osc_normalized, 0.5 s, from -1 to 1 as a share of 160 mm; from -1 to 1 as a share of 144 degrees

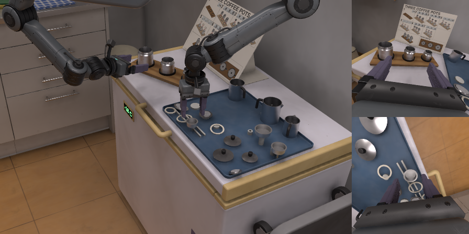R 38 -263 86, 0 0 -100, -48 88 0, 57. L 264 21 120, 84 -49 -23, -51 -86 0, 94. Base. Camera -1231 -519 951, 80 20 -57, 26 -97 3

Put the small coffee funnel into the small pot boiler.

[0.000, 0.002, -0.133, 0.000, 0.000, 0.004, -0.22, 0.000, 0.000, 0.000, 0.000, 0.000, 0.000, -1.00, 0.000, 0.000, 0.000]
